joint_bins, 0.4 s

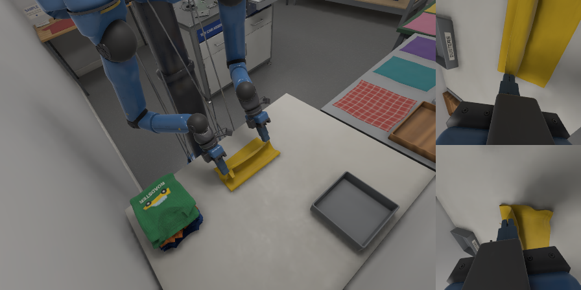R joints -27 -26 132 -13 -80 116, 361 -129 73, 49 0 -87, -87 0 -49, 2. L joints -34 -23 131 -16 -83 -58, 359 103 73, 48 0 -88, -88 -1 -48, 0. Torso joints 691. Base. Camera 760 -329 796, -56 28 -78, 61 77 -16

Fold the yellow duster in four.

95 100 116 98 171 175 0 93 101 117 100 165 175 0 128 128 128 128
